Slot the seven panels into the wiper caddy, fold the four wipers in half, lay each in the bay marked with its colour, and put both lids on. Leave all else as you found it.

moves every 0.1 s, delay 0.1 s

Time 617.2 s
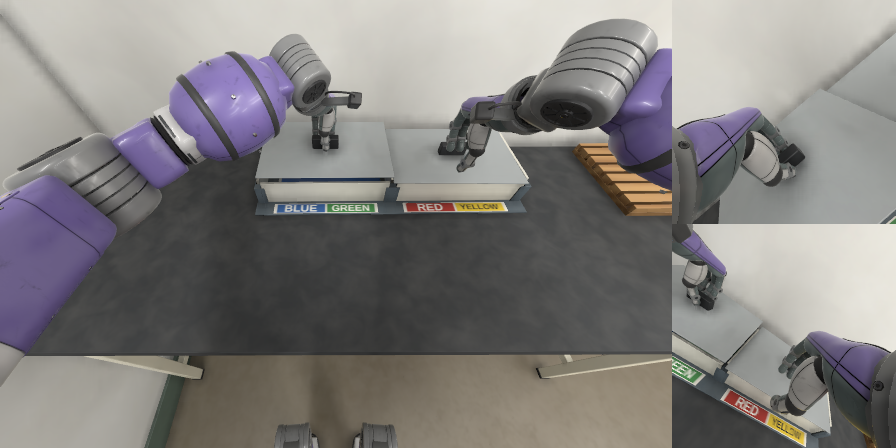C554 R556579342500600508499492600036t515522624i522572625m504572625r488573621e616537266 L496595373501600503486503401012t515470625i521442625m503444625r487447622e436554296 E500554

hold
hold
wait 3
L500500500
L499501500499499500500
L499502500
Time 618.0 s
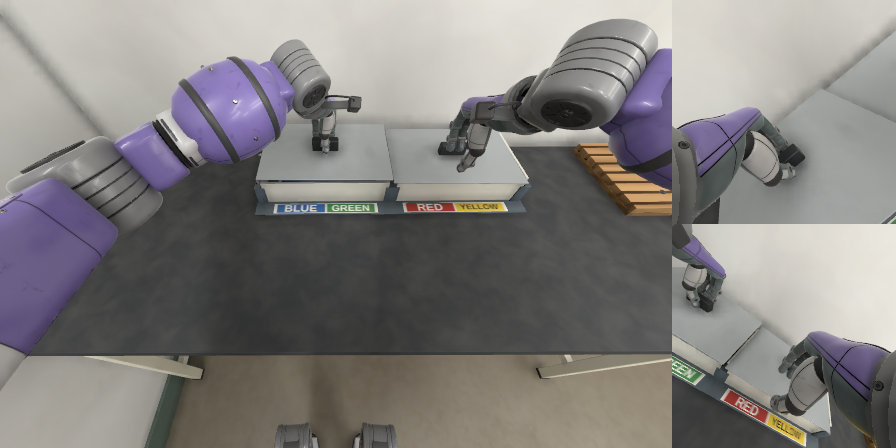C554 R556579342500600508499492600036t515522624i522572625m504572625r488573621e616537266 L496596373501600503486503401012t515470625i521442625m503444625r487447622e436555296 E500554

L500502500
L500502499
L500501499
L500501500
L500501500
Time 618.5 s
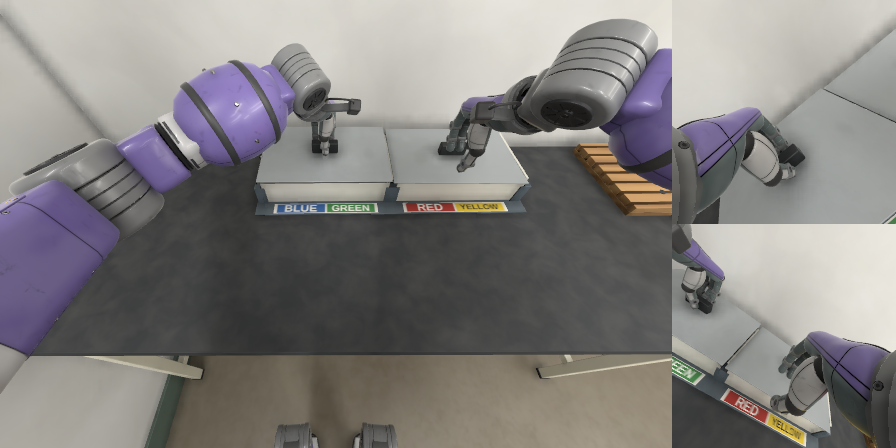C554 R556579342500600508499492600036t515522624i522572625m504572625r488573621e616537266 L496597372501600502487502401012t515470625i521442625m503444625r487447622e436556296 E500554

L500502500
L500501500
L500501500
L500501500
L500502500
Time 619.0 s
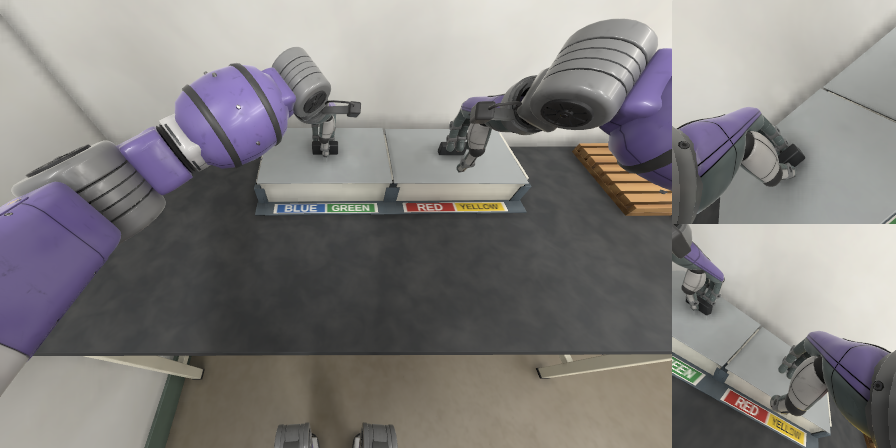C554 R556579342500600508499492600036t515522624i522572625m504572625r488573621e616537266 L496598373501600502487502401012t515470625i521442625m503444625r487447622e436556296 E500554

L500502500
L500502500
hold
L500501499
L500501499
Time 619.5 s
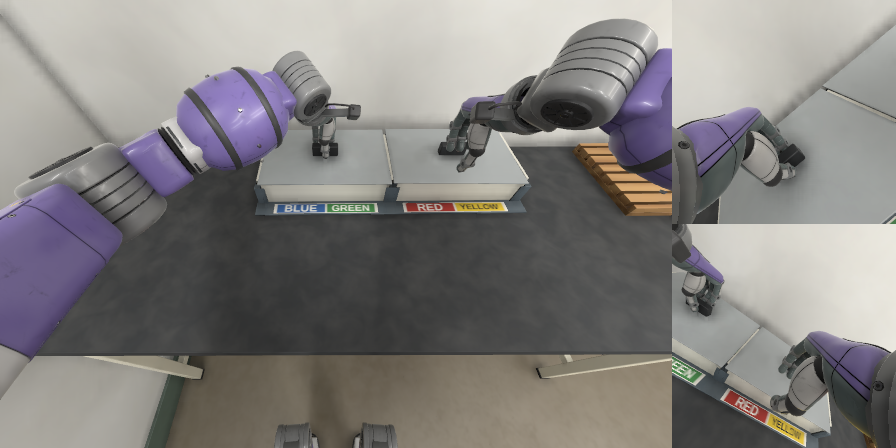C554 R556579342500600508499492600036t515522624i522572625m504572625r488573621e616537266 L496600373501600502487502401012t515470625i521442625m503444625r487447622e437557296 E500554

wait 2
L500503500
L500506500
L500508500
L499511500
L499514500
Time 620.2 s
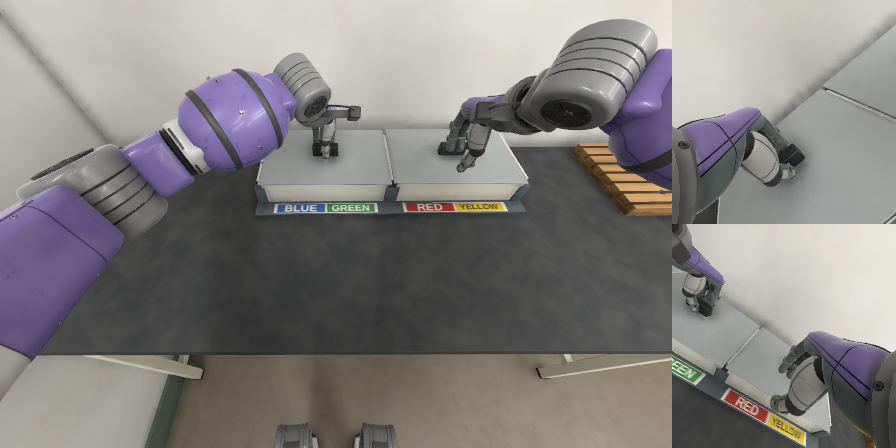C554 R556579342500600508499492600036t515522624i522572625m504572625r488573621e616537266 L496600373501600502487503401012t515470625i521443625m503445625r487447622e437557296 E500554

L499516500
L499517500t505462482i499520490r501505498
hold
hold
hold
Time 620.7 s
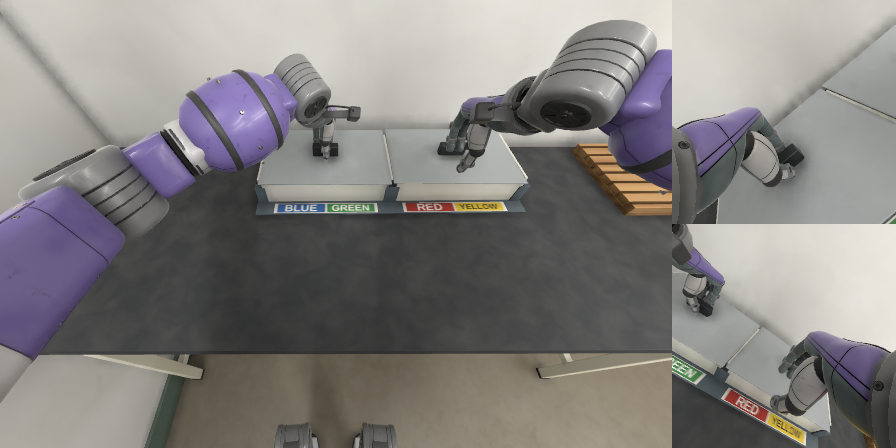C554 R556579342500600508499492600036t515522624i522572625m504572625r488573621e616537267 L496600373501600502486503401011t515470624i516443624m503445625r487447622e437557296 E500554

hold
L499512500
L499508500
L499504500
L499502500
L499501500
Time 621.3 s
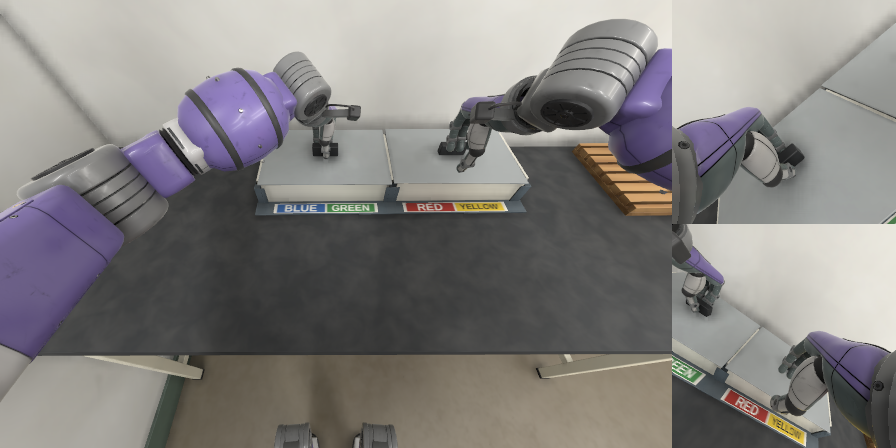C554 R556579342500600508499492600036t515522624i522572625m504572625r488573621e616537266 L496600373501600502486502401011t515470624i516443624m503444625r487447622e437557296 E500554

L499500500
hold
hold
hold
L500499500
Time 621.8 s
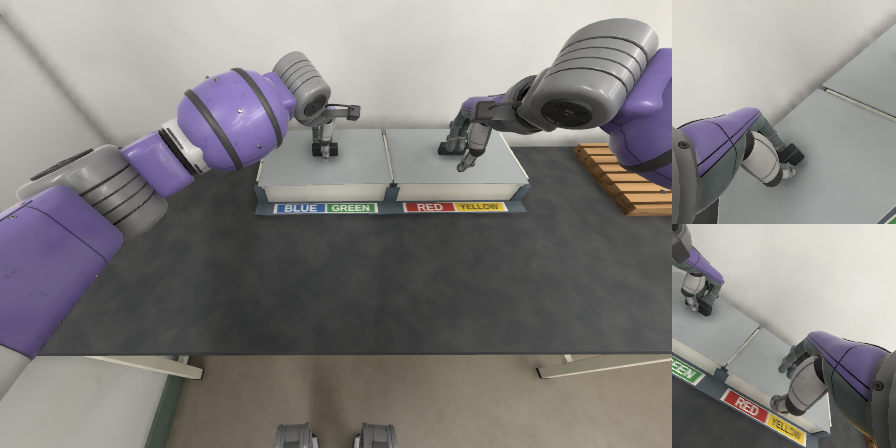C554 R556579342500600508499492600036t515522624i522572625m504572625r488573621e616537266 L496600372501600502486502401011t516470624i516443625m503444625r488447622e437557296 E500554

L500498500
L500497500
L500496500
hold
hold
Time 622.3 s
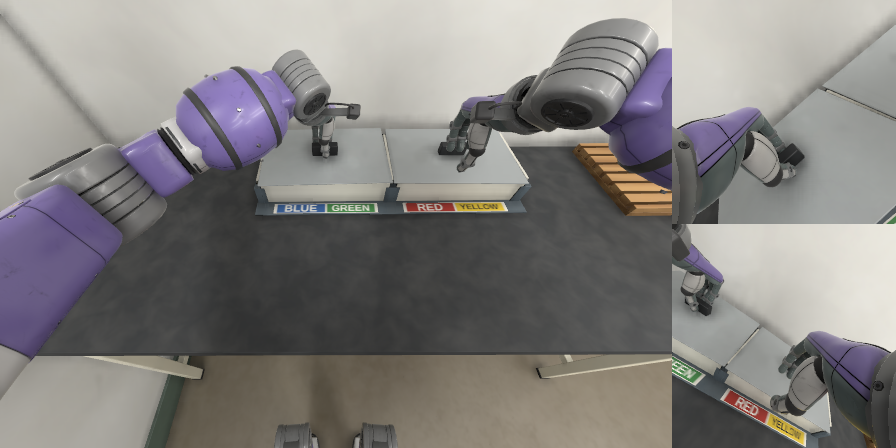C554 R556579342500600508499492600036t515522624i522572625m504572625r488573621e616537266 L496599372501600502486502401011t516470624i516443624m503444625r488447622e437557296 E500554

hold
L500500501
L500501501
L500502500
L500502500
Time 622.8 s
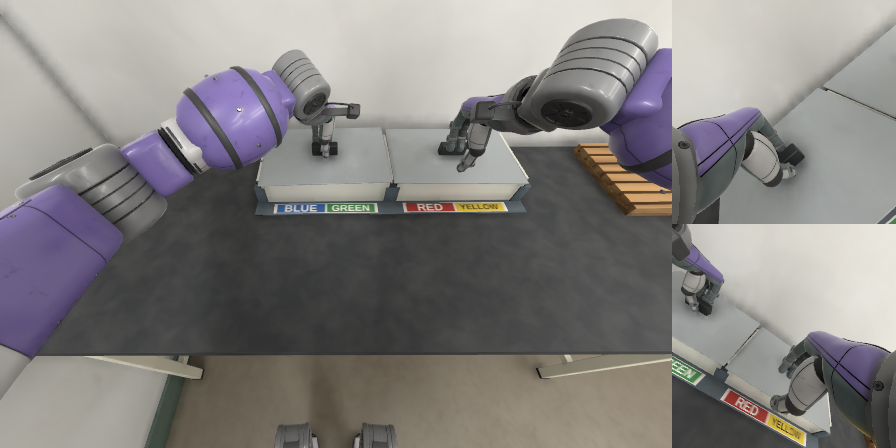C554 R556579342500600508499492600036t515522624i522572625m504572625r488573621e616537266 L496599373501600502486502401012t516470624i516443624m503444625r488447622e437557296 E500554

L500502500500499500500t503462482i503520491
L500502500
hold
hold
L500499500t499462482i495521490
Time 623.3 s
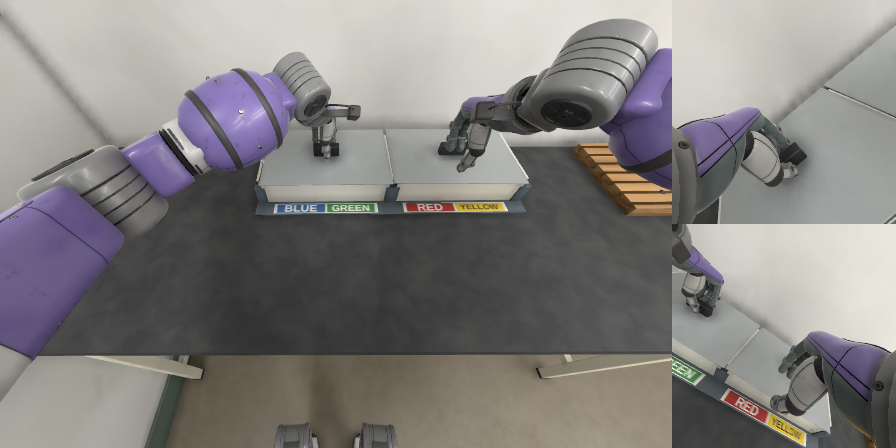C554 R556579342500600508499492600036t515522624i522572625m504572625r488573621e616537266 L496600373501600502487502401012t519470624i525443625m504445625r488447622e437557296 E500554

hold
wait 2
L500500500t500467486i499518492m501508496
Lt499486496i500508497m501504498r500502499
Lt500501500i500499500m500499500r500499500
Lt500501500
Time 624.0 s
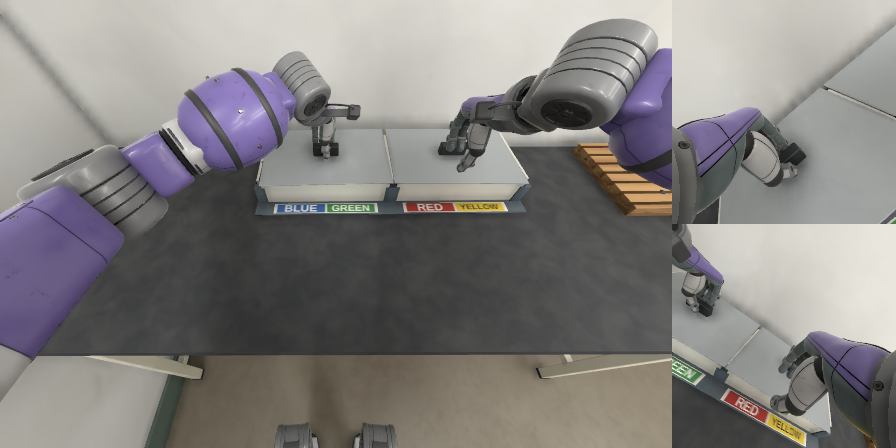C554 R556579342500600508499492600036t515522624i522572625m504572625r488573621e616537266 L496600373501600502487502401012t518470624i522442625m504444625r487447622e437557296 E500554

Lt500501500i500499500m500498500r500498500
Lt500501500i500498500m500498500r500497500
Lt499503500i500496500m500495500r500495500
Lt498508499i500490500m500488500r501489499
Lt498507500i500490500m500487500r500485500
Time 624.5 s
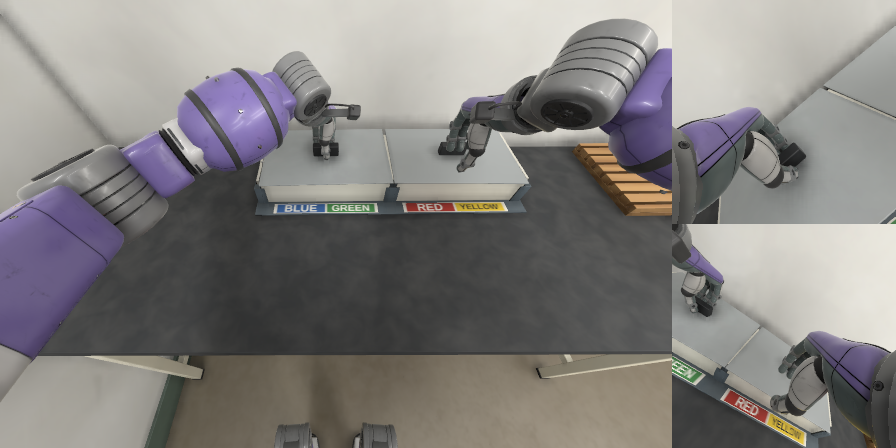C554 R556579342500600508499492600036t515522624i522572625m504572625r488573621e616537266 L496600373501600502487502401021t518474625i521438625m504439625r487442622e437557296 E500554

Lt498503500
hold
Lt499499500
Li500499500r500499500
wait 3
R500500499t500495500i499504500m500505500r500505500 L500498500t500504500i500495500m500495500r500495500
R500499498t500489500i499510500m500510500r500510500 L500495500t500510500i500490500m500490500r500490500
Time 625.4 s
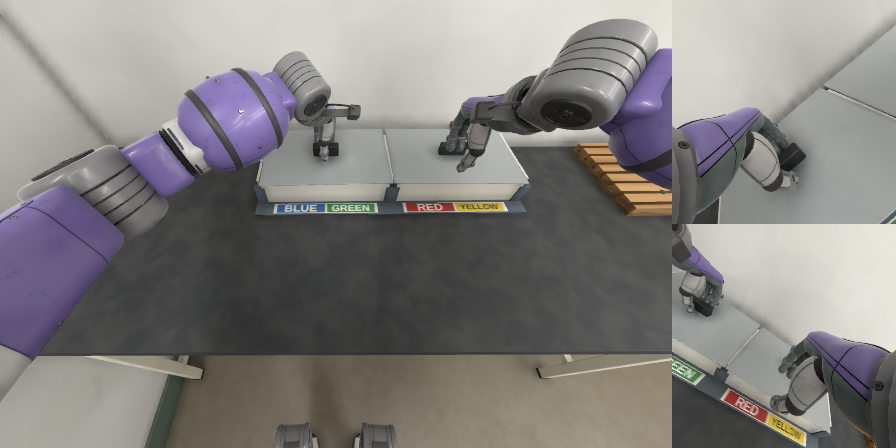C554 R556579342500600508499492600036t515522624i522572625m504572625r488573621e616537266 L496600373501600502487502401036t515479624i521428625m504428625r487428622e437557296 E500554

R500499497t500485500i500515500m500515500r500515500 L500489500t500515500i500485500m500485500r500486500
R500498496t500483500i500517500m500517500r500517500 L500483500t500517500i500484500m500483500r500484500
R500498494t500482500i500516500m500517500r500517500 L500477499t500518500i500483500m500483500r500484499
R499498492t501483500i500514500m500517500r500517500 L499473498t500517499i499486500m501483500r500483500
R499498492t501487499i500509499m500513500r500510500 L497474495t500513498i499490499m501487500r500490500
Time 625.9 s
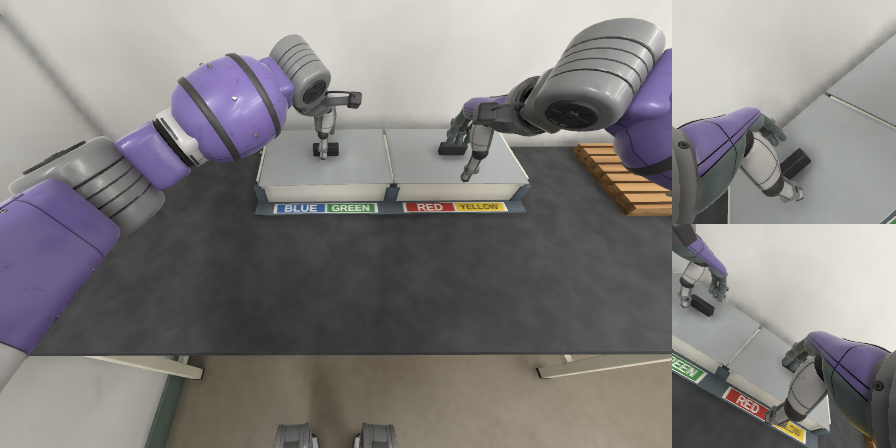C554 R556578340500600508499492600078t515501624i521594626m504594626r488594622e617537265 L496593372501600502487502401078t515500625i522407626m503406625r487407622e436555296 E500554

R499497492t500493499i500507499r500507500 L494478490i500493499m500493500r500493500
R500497492 L490483484500499500500r500496500
R500497492 L487489479500498500500
R499498492 L486493475501498500500e476500492
R499498492 L485494474501498500500
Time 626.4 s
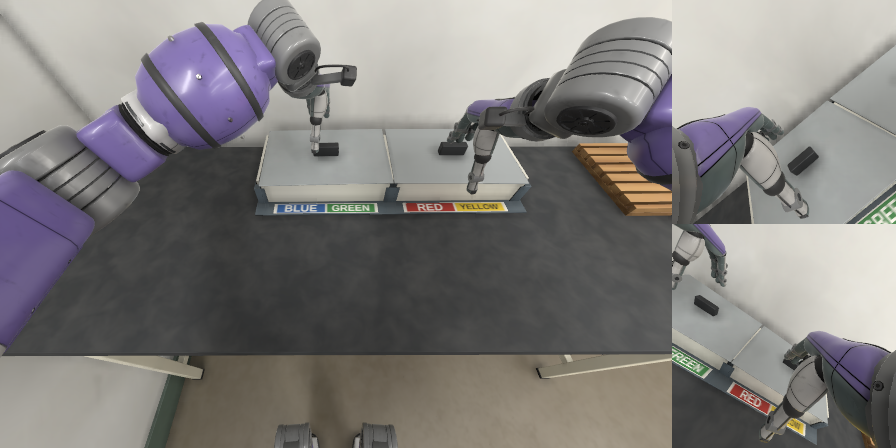C554 R556577336500600508499492600096t515488623i521605625m504606626r488607622e618536263 L493583367501600502488502401096t515512623i521395624m504394626r487394622e430552295 E500554

R500497492 L484494473500498500500
R500497492 L483495473500498500500
R500497492 L484495474500498500500
R499498492 L484494473500498500500
R500497492 L484494473500498500500
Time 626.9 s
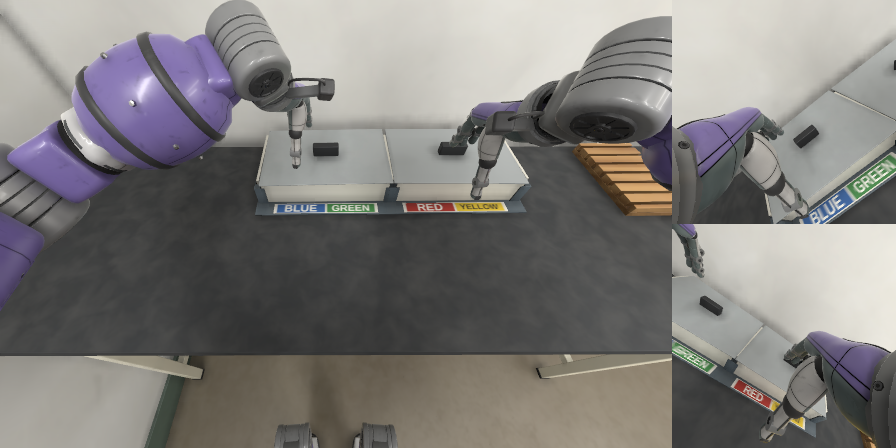C554 R556576332500600508499492600096t515488623i521604625m504606626r488607622e619536261 L484580352501600504492505400096t515512623i521395625m504394626r487393622e417553290 E500554

R499497492 L483495473500498501500
R499497492 L483495473501498501500e479496487
R499498492 L484494473501498500500
R500498492 L484494473500498500500
R500497492 L484494473500498500500
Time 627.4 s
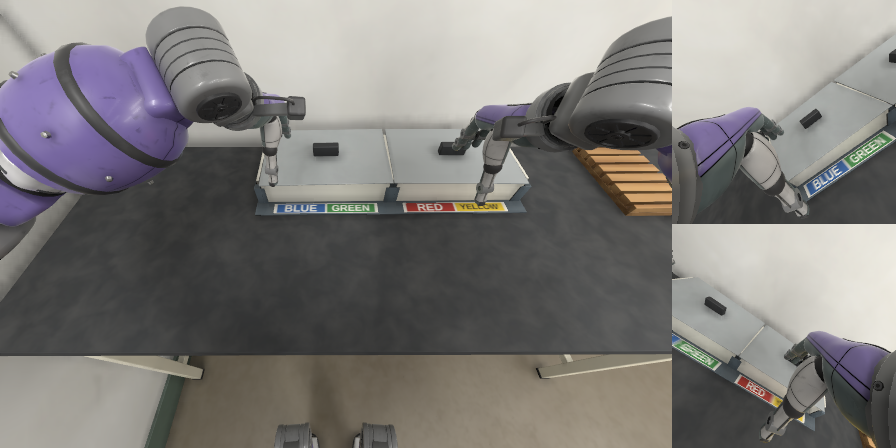C554 R555574328500600508499492600096t515488623i521604625m504606626r488607622e620535259 L476577340500600506496506400096t515512623i521395625m504394626r487393622e407552283 E500554

R500497492 L485495474500498500500
R499498492 L485495475500498500500
R499498493 L487496479
R500498495 L489497483500499500500
R500499497 L492498487500499500500
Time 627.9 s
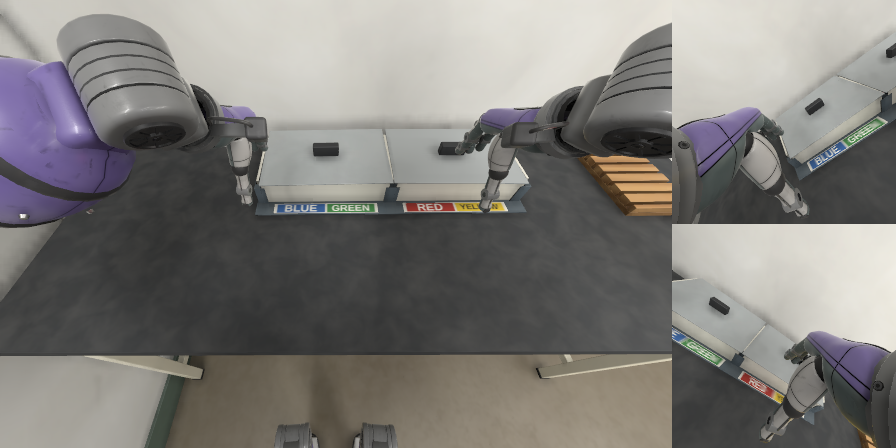C554 R555573323500600508499492600096t515488623i521604625m504606626r488607622e621535257 L468574326500600507499507400096t515512623i521395625m504394626r487393622e398551275 E500554

R500499498 L495498491
R500500499 L497499496
hold
L500500500
hold
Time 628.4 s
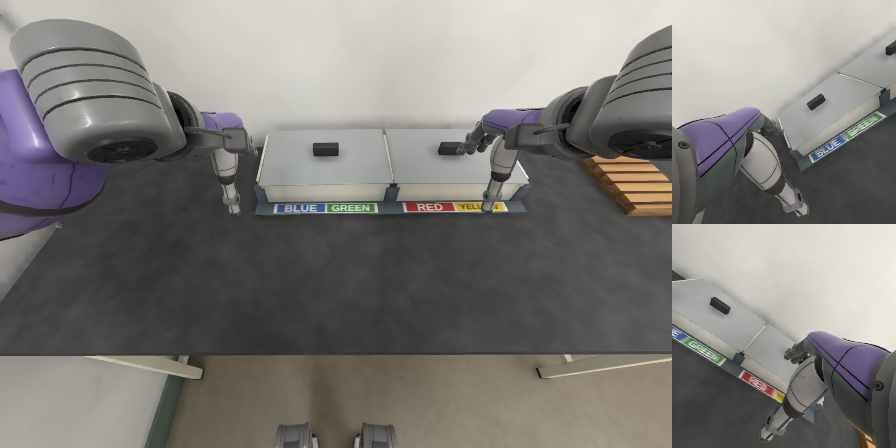C554 R555573322500600508499492600096t515488623i521604625m504606626r488607622e621534257 L465573321500600508500508400096t515512623i521395625m504394626r487393622e395550272 E500554

hold
hold
hold
hold
hold
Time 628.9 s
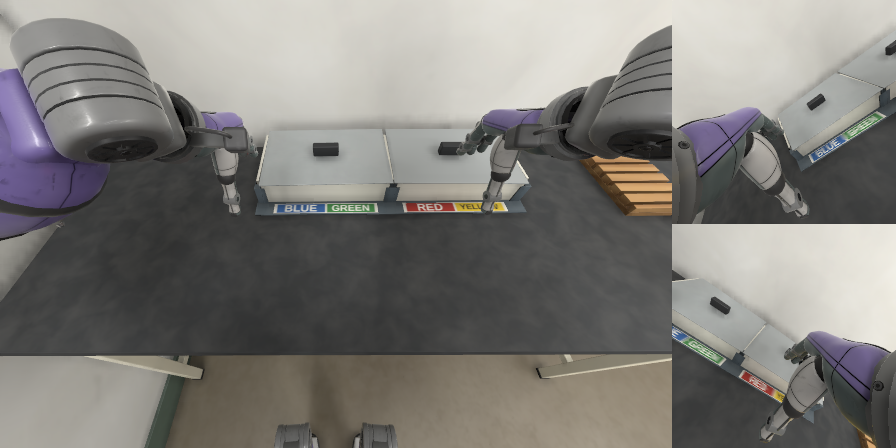C554 R555573322500600508499492600096t515488623i521604625m504606626r488607622e621534257 L465573321500600507500507400096t515512623i521395625m504394626r487393622e396550273 E500554

hold
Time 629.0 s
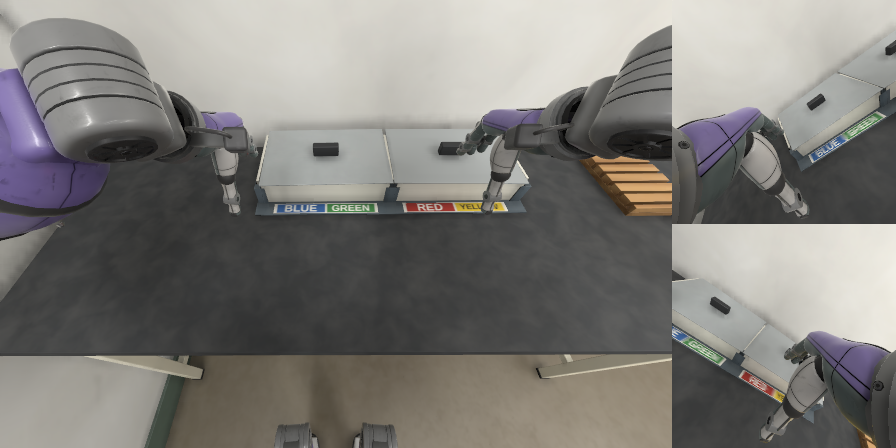C554 R555573322500600508499492600096t515488623i521604625m504606626r488607622e621534257 L465573321500600507500507400096t515512623i521395625m504394626r487393622e396550273 E500554

hold
hold
hold
hold
hold
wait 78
done
